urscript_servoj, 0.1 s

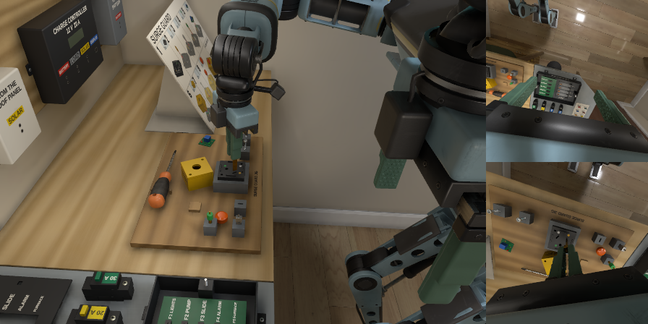R joints 127 23 -99 101 -84 83 -130, 483 -65 112, 1 0 -100, -46 89 0, 7. L joints 32 121 28 121 133 -97 41, 327 351 351, 0 0 -100, 0 100 0, 110. Torso joints 385. Base. Camera 468 561 578, -1 -79 -62, -100 -1 2
servoj([2.2084, 0.4037, -1.7273, 1.7624, -1.4702, 1.4451, -2.2743]) # right
rq_move(239) # right
servoj([0.5594, 2.1106, 0.4870, 2.1073, 2.3165, -1.6993, 0.7086]) # left
rq_move(0) # left
set_torso([0.385])
set_base([0.000, 0.000, 0.0000])

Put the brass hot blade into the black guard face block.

servoj([2.2051, 0.3974, -1.7274, 1.7487, -1.4645, 1.4503, -2.2909]) # right
rq_move(255) # right
